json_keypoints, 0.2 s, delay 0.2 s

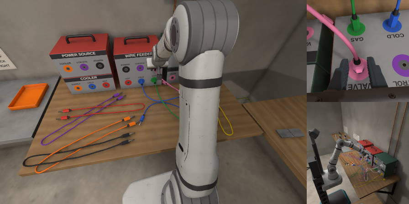R 688 -60 157, 64 -5 -77, 9 100 0, 30. Base. Head -15 47. Camera 1 130 624, 66 -17 -73, -25 -97 0
{"arm": {"points": [611.0, -53.3, 249.2, 685.6, -84.8, 157.2, 690.0, -34.9, 157.3]}, "base": [0.0, 0.0, 0.000], "head": [-0.256, 0.815]}

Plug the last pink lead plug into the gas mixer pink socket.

{"arm": {"points": [608.7, -54.0, 252.3, 683.3, -87.0, 160.3, 687.7, -33.6, 160.4]}, "base": [0.1, 0.0, 0.000]}
